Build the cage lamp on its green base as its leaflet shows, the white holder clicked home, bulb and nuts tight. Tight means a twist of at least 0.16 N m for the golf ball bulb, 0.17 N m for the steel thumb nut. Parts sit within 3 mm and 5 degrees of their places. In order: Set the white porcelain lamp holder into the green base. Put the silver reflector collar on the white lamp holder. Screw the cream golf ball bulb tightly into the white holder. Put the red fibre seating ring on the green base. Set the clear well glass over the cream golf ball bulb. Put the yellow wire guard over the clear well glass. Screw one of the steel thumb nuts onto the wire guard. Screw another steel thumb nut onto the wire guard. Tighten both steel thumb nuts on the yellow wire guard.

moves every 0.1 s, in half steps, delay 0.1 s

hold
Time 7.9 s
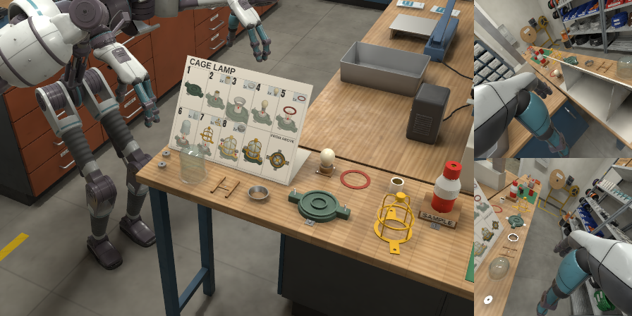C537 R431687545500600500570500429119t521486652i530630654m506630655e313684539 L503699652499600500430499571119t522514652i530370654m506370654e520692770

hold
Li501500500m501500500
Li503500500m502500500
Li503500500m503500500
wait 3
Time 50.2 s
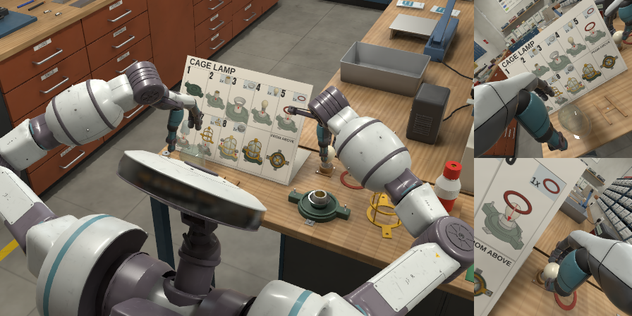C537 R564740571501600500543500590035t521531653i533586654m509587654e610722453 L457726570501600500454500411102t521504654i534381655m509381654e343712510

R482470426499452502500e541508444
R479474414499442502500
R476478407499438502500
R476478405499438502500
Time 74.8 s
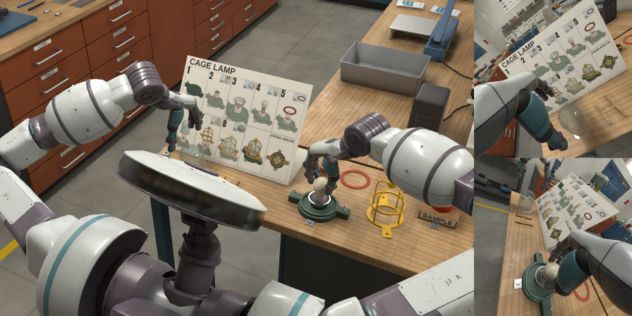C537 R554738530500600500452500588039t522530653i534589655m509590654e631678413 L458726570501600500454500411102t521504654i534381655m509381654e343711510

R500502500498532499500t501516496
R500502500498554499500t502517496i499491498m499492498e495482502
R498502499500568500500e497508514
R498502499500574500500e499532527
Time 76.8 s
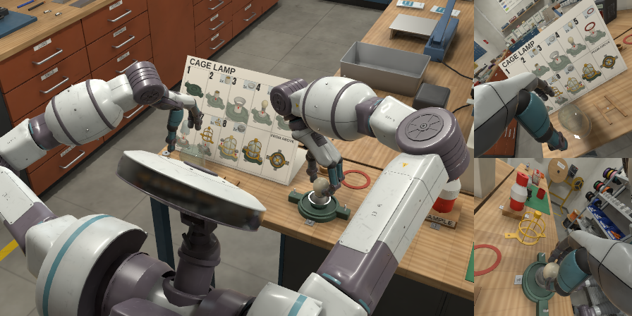C537 R554738531500600501553501415034t522531653i534586654m508586654e591658460 L457726570501600500454500411102t521504654i534381655m509381654e343711510

R501508498497614501500e524522492
R501508498499614504500e540522476
R501508498499616504500e554522462
R501508498499616504500
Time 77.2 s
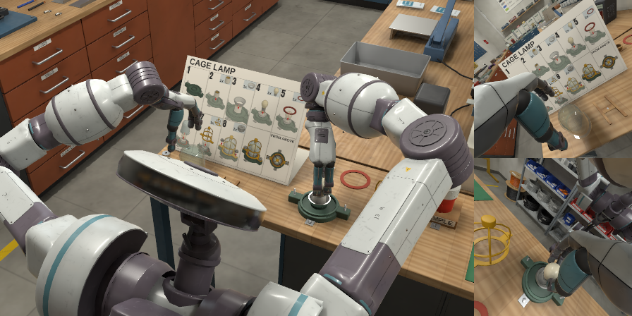C537 R554738531501600501477501403034t518531652i534585654m509587654e595661459 L457726570501600500454500411102t521504654i534381655m509381654e343711510

R501506498499616504500t507516497m500492498
R501506498501616504500
R500506500501610504500e576516412
R500506500501592504500t508517497e567520418
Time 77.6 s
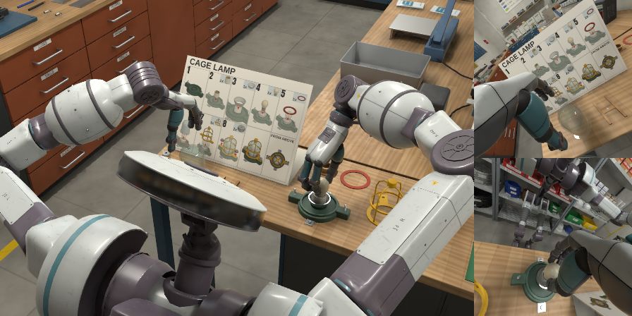C537 R554738530502600500415501448035t518531653i535585654m509587654e607662446 L458726570501600500454500411102t521504654i534381655m509381654e343711510

R500506500501566504500
R500506500501536503500
R499506502501514503500t509516496i498492498
hold
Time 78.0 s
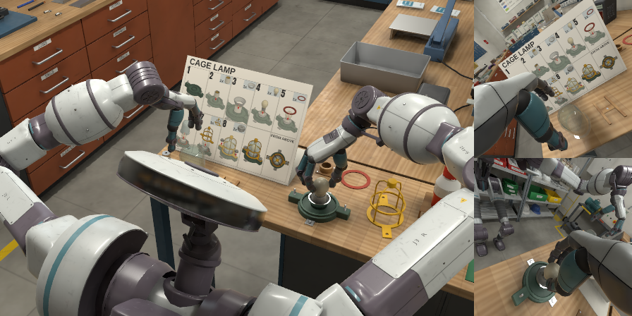C537 R554738530501600499400501493034t518532653i535585654m509587654e616663435 L458726569501600500454500411102t521504654i534381655m509381654e343711510

hold
R500506500
hold
hold
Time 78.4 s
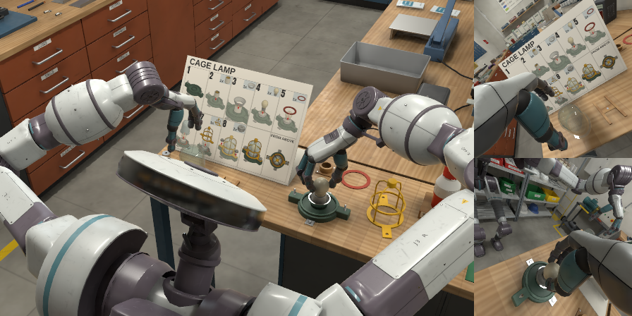C537 R554738530500600500400500494035t520532653i534586654m509587654e616663434 L458726570501600500454500411102t521504654i534381655m509381654e343711510

R500504500t504507499i499496499m500496499
R500498500t499500500i500501500m500501500
R500496500t500499500
R500494500i500501500m500501500
R498488499t501499500
